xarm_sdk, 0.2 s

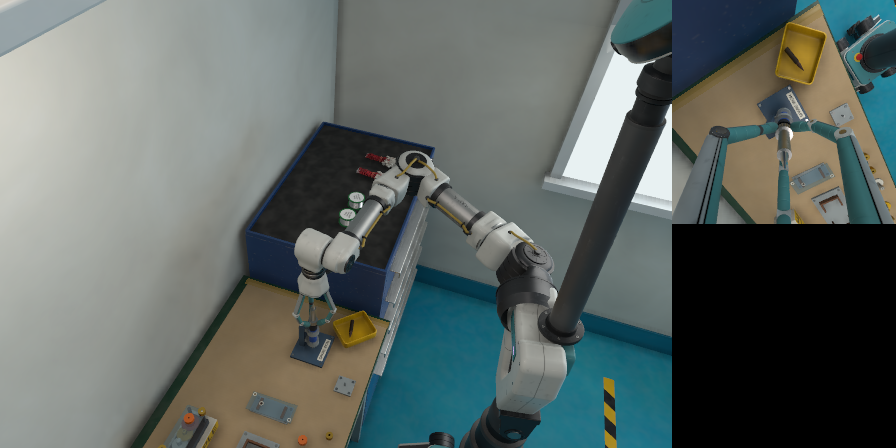R 551 -139 137, 0 0 -100, -37 93 0, 21, tips 0 -17 199, 15 9 199, -15 8 200. Camera 357 721 1340, 12 -72 -69, -98 -20 4
arm.set_servo_cartesian([551.0, -138.7, 137.0, 179.9, -0.1, -158.5])
arm.set_gripper_position(103)
arm.move_thumb(0.0, -17.0, 199.0)
arm.move_index(15.1, 8.6, 199.4)
arm.move_middle(-14.5, 7.8, 199.5)

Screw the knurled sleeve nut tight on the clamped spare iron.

arm.set_servo_cartesian([550.5, -138.7, 137.6, 180.0, -0.4, -193.0])
arm.set_gripper_position(31)
arm.move_thumb(0.0, -5.7, 195.8)
arm.move_index(-1.9, 0.7, 193.4)
arm.move_middle(2.0, -1.0, 193.5)
